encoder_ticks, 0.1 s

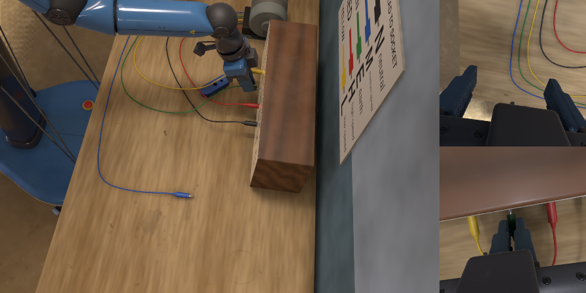R joints -9 33 54 -4 -65 11, 698 -132 62, 38 0 -93, -1 -100 0, 10. L joints -9 9 106 0 -115 9, 473 156 132, 0 0 -100, 0 -100 0, 94. Torso joints 793. Camera 651 -815 966, -1 48 -88, 99 11 5
1947,2420,2666,2004,1305,2169,10,1951,2153,3249,2048,741,2145,94,793

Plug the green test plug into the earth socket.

1948,2435,2639,2004,1320,2169,0,1951,2155,3247,2048,742,2145,94,793
